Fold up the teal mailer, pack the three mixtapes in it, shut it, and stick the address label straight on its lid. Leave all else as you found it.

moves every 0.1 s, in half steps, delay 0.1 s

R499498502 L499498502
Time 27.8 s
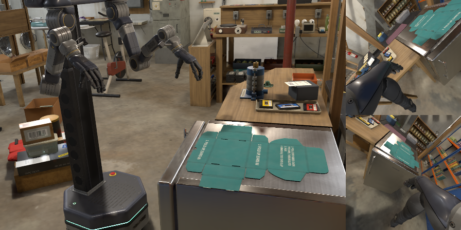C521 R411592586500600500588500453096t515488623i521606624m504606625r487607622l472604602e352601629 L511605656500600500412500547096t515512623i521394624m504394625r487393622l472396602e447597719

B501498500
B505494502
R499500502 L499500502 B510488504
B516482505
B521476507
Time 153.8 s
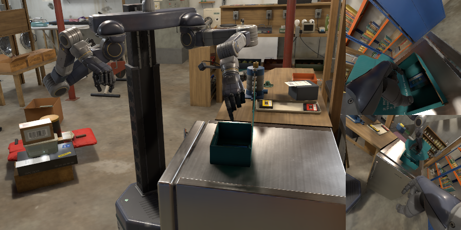C521 R426593579500600501595501468019t515523625i515570625m506544574r490540566l479540559e363597620 L547608544514599498511500599046t515495625i515412625m506456573r490459564l479460557e579556640

L506450590500468500500r500500502l500500502e525446552
L514464592500468500500r500501501e523456556
L523478593502466501500e524470559
L534494591502466501500e528502556
L543508591502466501500e531520559
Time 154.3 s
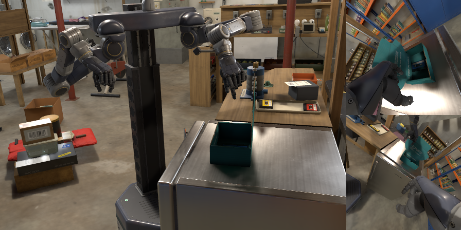C521 R426593579500600501595501468019t515523625i515570625m506544574r490540566l479540559e363597621 L551598569514599502480501598046t515495625i515412625m506456574r490460566l479461560e586542655

L548522591502466501500e531542559
L550530590502468501500
L552536586502468501500
L554538587500466500500
L554538587500466500500e510512572
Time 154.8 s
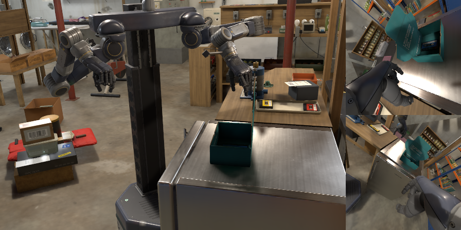C521 R426593579500600501595501468019t515523625i515570625m506544574r490540566l479540559e363597621 L565605593512599506450500587046t515495625i515412625m506456574r490460566l479461560e594550673

L557534584502468501500e504506571
L561532581503468499500e504512576
L563532580500466500500e498516575
L566532579500466500500e493512580
L568530578500468500500e486510577
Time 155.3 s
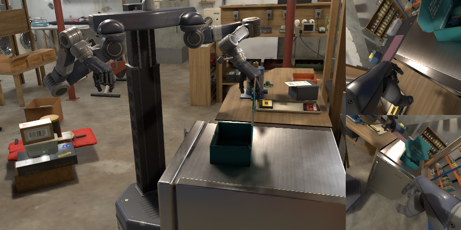C521 R426593579500600501595501468019t515523625i515570625m506544574r490540566l479540559e363596621 L581615615509599510425500566046t515495625i515412625m506456574r490460566l479461560e595554695

L568528578501468498500e483512569
L568528578503466499500e483510569
L568530578500466500500e477510562
L569530576500468500500e476506559
L569528576500468500500e476496550
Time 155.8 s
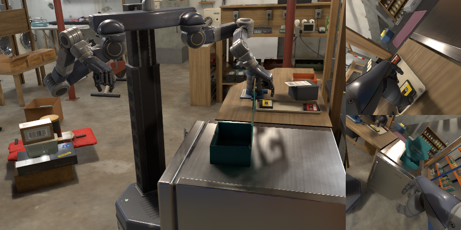C521 R426593579500600501595501468019t515523625i515570625m506544574r490540566l479540559e363597621 L600624637505599512408500539046t515495625i515412625m506456574r490460566l479461560e590557716

L565526572501468498500e480494541
L537516545501480498500e489502521
L511502516
hold
hold
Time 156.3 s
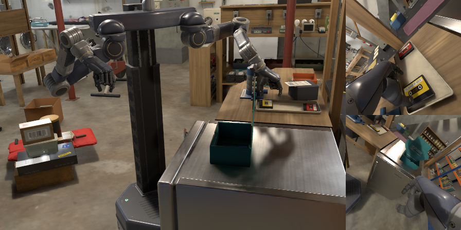C521 R426593579500600501595501468019t515523625i515570625m506544574r490540566l479540559e363597620 L611628649503599513402500522046t515495625i515412625m506456574r490460566l479461560e585557725

hold
hold
L497500501
hold
L498498499
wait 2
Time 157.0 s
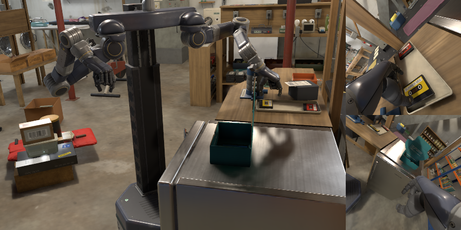C521 R426593579500600501595501468019t515523625i515570625m506544574r490540566l479540559e363597620 L611628649503599514403500522046t515495625i515412625m506456574r490460566l479461560e585557724

hold
L497524503
L497546503
L498548504
L501538503500502500500
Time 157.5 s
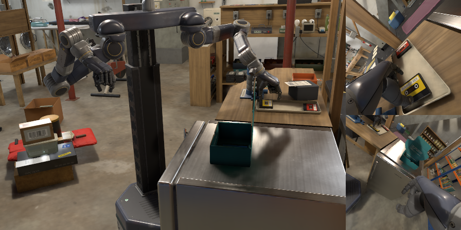C521 R426593579500600501595501468019t515523625i515570625m506544574r490540566l479540559e363597620 L611634649503599514403500522046t515495625i515412625m506456574r490460566l479461560e586560724

L504520500
L509510500e504500491
L515510496
L515508496
L507498499t503492501
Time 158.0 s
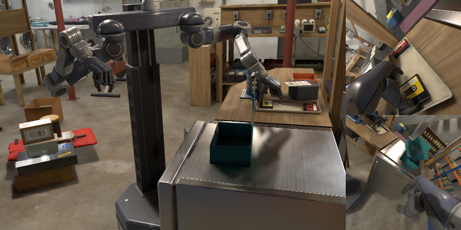C521 R426593579500600501595501468019t515523625i515570625m506544574r490540566l479540559e363597620 L613637648502599514403499523053t512502624i515412625m506456574r490460566l479461560e587562723

L494488504t504490501
L482482505t504492501
L477482507t501498500
L484488506t499502500
hold
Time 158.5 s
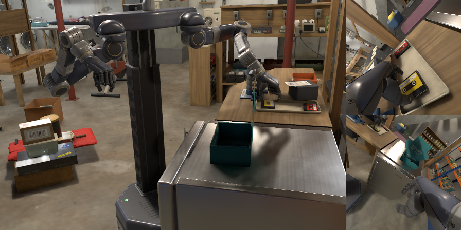C521 R426593579500600501595501468019t515523625i515570625m506544574r490540566l479540559e363597620 L610634649503599514403500523043t517492625i515412625m506456574r490460566l479461560e586561724

hold
hold
L494508504500498500500i500501500
L489518506500496500500i500501500
L489526506i500501500e502512495
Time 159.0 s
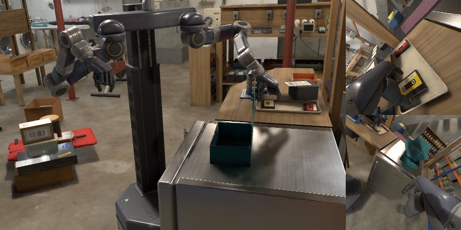C521 R426593579500600501595501468019t515523625i515570625m506544574r490540566l479540559e363597620 L609635649503599514403500522045t515495625i515412625m506456574r490460566l479461560e586561724

L494528504i500499500
L499516502i500499500
hold
hold
Lt500493500i500508500
Lt500499500i500502500
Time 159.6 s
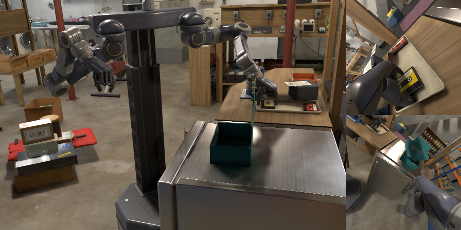C521 R426593579500600501595501468019t515523625i515570625m506544574r490540566l479540559e363597620 L608640649503599514402500521046t515495625i515412625m506456574r490460566l479461560e586564723

Lt501493500i501508500m500500499r500500499l500500499
Lt501487499i501512499m500500497r500500497l500500497
Lt501485499i501515499l501500497
Lt501484499i501515499m500500497r500500497
Lt501484499i501515499m500500497r500500497l501499498
Lm500500497l501500498
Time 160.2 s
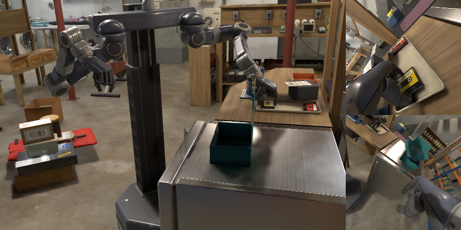C521 R426593579500600501595501468019t515523625i515570625m506544574r490540566l479540559e363597620 L608640649503599514402500521040t515491624i515417625m506456571r490460562l479461557e586564723

Lm500500497r500500497l500500498
L499484502m500500497r500500497l500500498
L497452501
L489430495500504500500m500500497r500499498l500499498e497458507
L475430487500510500500e499458497
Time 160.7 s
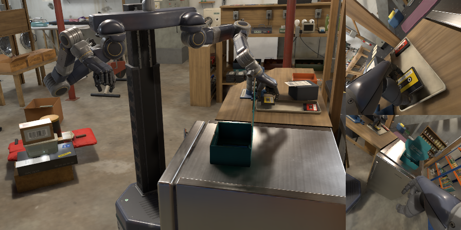C521 R427593579500600501595501468019t515523625i515570625m506544574r490540566l479540559e363597620 L608633649503599514402500522039t515491624i515417625m506456566r490460559l479460554e586562724

L463440475500514500500e504464491
L450448465499520502500m500499498r500499499l500499498e507470479
L437454455500526500500e514476469
L427460448500530500500e518482458
L420466443500534500500r499499499e520486443
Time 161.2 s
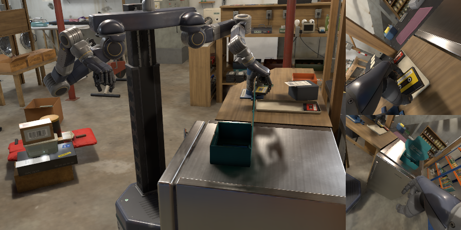C521 R426593579500600501595501468019t515523625i515570625m506544574r490540566l479540559e363596620 L595618639506599513408500540040t515491624i515417625m506455563r491459557l478459551e588552720

L420472439500534500500e524486436
L424478434499534502500e521488426
L430484430499534502500
L435490424500534500500
L440496417500534500500
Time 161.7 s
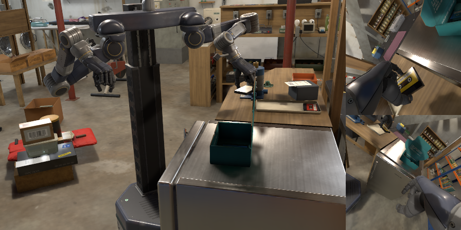C521 R426593579500600501595501468019t515523625i515570625m506544574r490540566l479540559e363596620 L574612621510599510426500567040t515491624i515417625m506455563r490458556l478459551e593549701

L444498414499534502500e503504409
L446500413497534501500e498504416
L447498411498534499500e493506416
L450498410500534500500e488506418
L452496409499534502500e483504425
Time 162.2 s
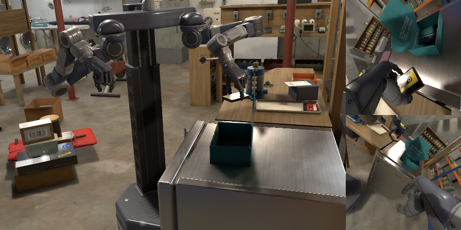C521 R426593579500600501595501468019t515523625i515570625m506544574r490540566l479540559e363597621 L559611595512599507452500588040t515491624i515417625m506455563r490458556l478459551e594550675

L457496409497534501500
L464498408498534499500
L472500405498534499500
L480504402497534501500e477520444
L489506401497534501500e475520448
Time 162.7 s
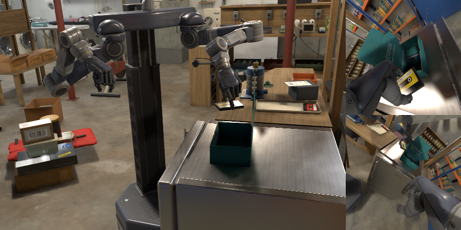C521 R426593579500600501595501468019t515523625i515570625m506544574r490540566l479540559e363597621 L549611568514599503483500598040t515491624i515417625m506455563r490458556l478459551e588553656

L498508401498534499500e469520445
L503508399498534499500e464524443
L503510399499534502500e458536440
L504510397497534501500e449534436
L505508424497526501500e454524449
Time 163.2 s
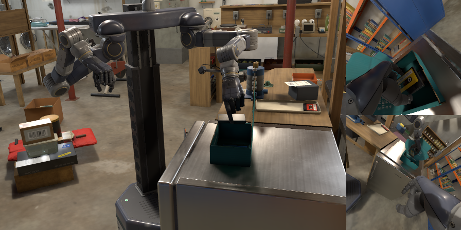C521 R426593579500600501595501468019t515523625i515570625m506544574r490540566l479540559e363597620 L547614540513599499516499599040t515491624i515417625m506455563r490458556l478459551e579560640

L504502467e477514477
Le494506493
hold
L505498504498500499500
hold
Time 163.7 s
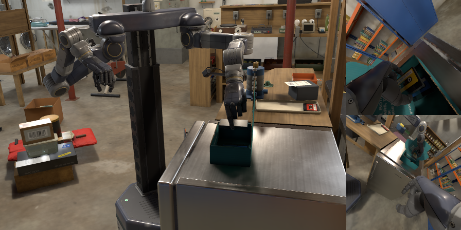C521 R426593579500600501595501468019t515523625i515570625m506544574r490540566l479540559e363597620 L548615532513599497524500597040t515491624i515417625m506455563r490458556l478459551e573563633

hold
hold
hold
L502498505
hold
hold
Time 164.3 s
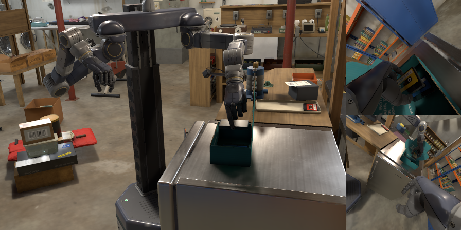C521 R426593579500600501595501468019t515523625i515570625m506544574r490540566l479540559e363597620 L548615532514599497524500597040t515491624i515417625m506455563r490458556l478459551e573563633

hold
L503534503
L503570503
L503578503
L502568501
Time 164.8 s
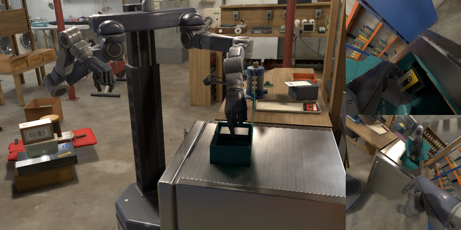C521 R426593579500600501595501468019t515523625i515570625m506544574r490540566l479540559e363597620 L549625532513599497524500597040t515491624i515417625m506455563r490458556l478459551e573567633

L501554503e491524496
L498542504
L498522504
hold
hold
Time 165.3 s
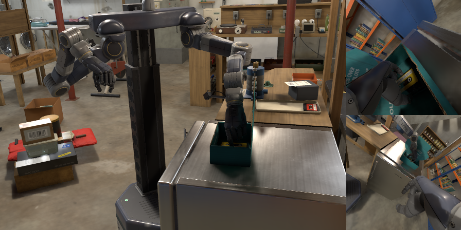C521 R426593579500600501595501468019t515523625i515570625m506544574r490540566l479540559e363597621 L549637532514599497524500597040t515491624i515417625m506455563r490458556l478459551e571574633

hold
Lt500492500i501508500
Lt501500500i500501500
Lt500502500i500499500
Lt500503500i500497500
Lt500503500i500496500
hold
Lt500501500m500501503r500501502l500501501
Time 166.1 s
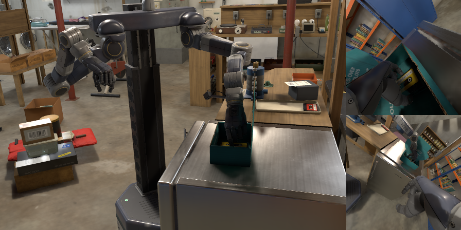C521 R426593579500600501595501468019t515523625i515570625m506544574r490540566l479540559e363597621 L549637532514599497524500597045t515494624i515414625m506455563r490458556l478459551e571574633

Li500499500m500501507r500501504l500501503
L501478503m500502508l501502506
L501442503m500501507r500501506l500500504
L500420509500498500500m500500505l500500502
L497420521500496500500r500500504l500500502e518452510
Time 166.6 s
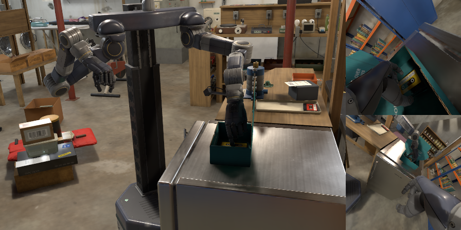C521 R426593579500600501595501468019t515523625i515570625m506544574r490540566l479540559e363597621 L549631532514599496524500597046t515495624i515412625m506457571r490459561l478460556e572571633

L495428537500492500500r500500502
L492438553502486501500r500500502
L494448569500480500500l500500502
L494458585500476500500
L498464593502474501500l501500501e534460552
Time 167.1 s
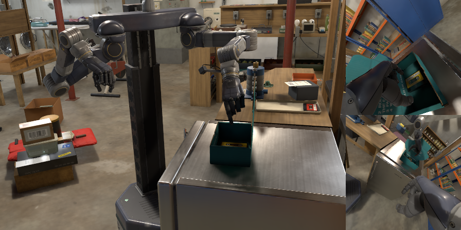C521 R426593579500600501595501468019t515523625i515570625m506544574r490540566l479540559e363597620 L547612543514599498513500599046t515495624i515412625m506457574r490460565l478460558e580559641

L508464595502474501500l501500501e531458555
L520466594500472500500e530462561
L534470591502472501500l500501501e528468567
L547474586502472501500e526474570
L561480581502472501500
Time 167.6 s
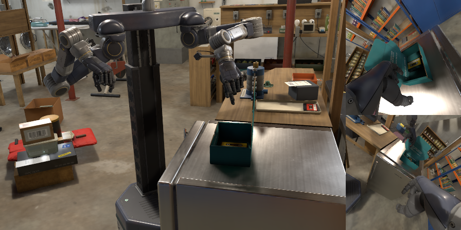C521 R426593579500600501595501468019t515523625i515570625m506544574r490540566l479540559e363597621 L551603568514599501487501599046t515495624i515412625m506457574r490460566l479461560e588548657

L571488577502472501500e524516574
L577496573502472501500e523528578
L581502568500472500500e515516576
L584508563500472500500e508504576
L585514559500472500500e504504571
